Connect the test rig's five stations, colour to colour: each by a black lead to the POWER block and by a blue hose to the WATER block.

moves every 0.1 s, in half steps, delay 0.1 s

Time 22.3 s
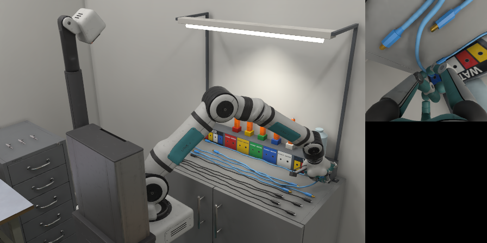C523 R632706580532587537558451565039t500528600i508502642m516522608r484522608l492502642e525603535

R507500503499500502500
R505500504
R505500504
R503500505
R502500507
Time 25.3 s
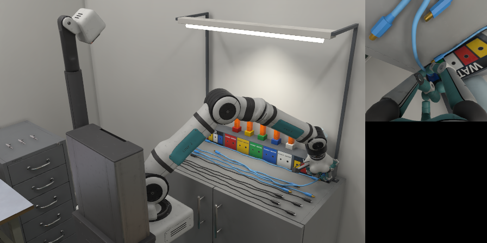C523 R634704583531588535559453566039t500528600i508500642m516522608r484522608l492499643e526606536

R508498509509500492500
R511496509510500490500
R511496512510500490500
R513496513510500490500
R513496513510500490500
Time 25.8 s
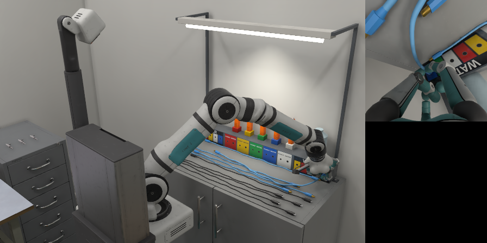C523 R635704584536584541556446563039t500528600i508496643m516522608r484522608l492494643e526605535

R516496515508500491500
R517494517506502492500
R518494519509502492500
R519496521509500492500
R519498518506500492500
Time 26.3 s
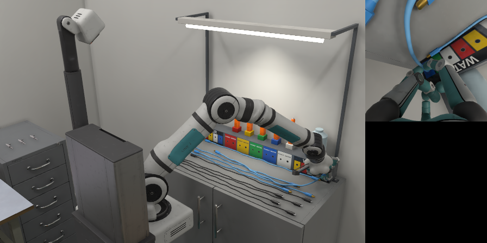C523 R637703586540579546553439559039t500528600i509489644m516522608r484522608l493486643e525605535

hold
hold
R522496520506500492500
R525492523510500490500
R525494523
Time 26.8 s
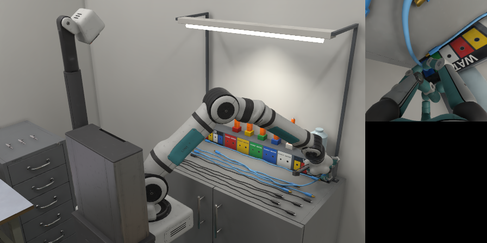C523 R637702586542577548551437558039t500528600i509486644m516522608r484522608l493483643e525604534

hold
hold
R524496524508502491500
R527494527510502488500
R527494527509500489500
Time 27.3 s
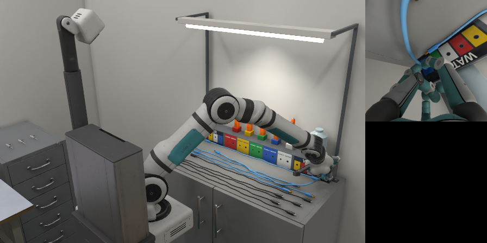C523 R638702586543575550550434556039t500528600i510483644m516522608r484522608l493480643e526604534

hold
hold
hold
R526494529509502489500
R529492531513502487500
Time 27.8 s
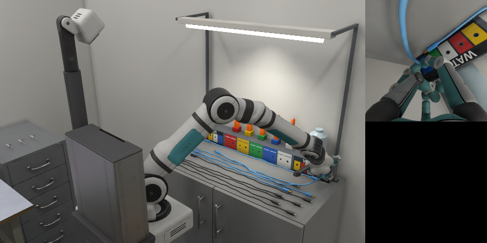C523 R638701587544573551549432555039t500528600i510480644m516522608r484522608l493478643e526604534

R529492531
R529494531508500491500
hold
hold
hold
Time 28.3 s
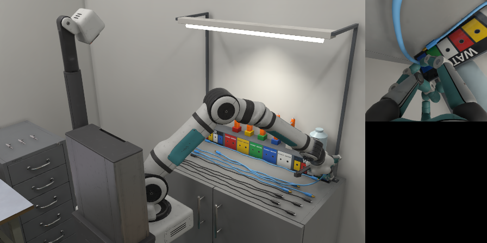C523 R639700587547570554547429552039t500528600i510479644m516522608r484522608l492477643e526604534

R520496526506500492500
R510502516
R500508503
R492512494
R488512490
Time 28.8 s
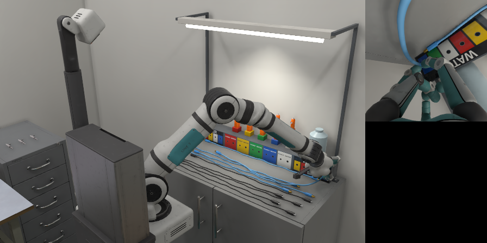C523 R638702586548569554546428552039t500528600i509486644m516522608r484522608l492484644e525604533

R491506492
Ri479507484l522507483
Ri479503484l523503483
R499496502
Ri496501495l505502494
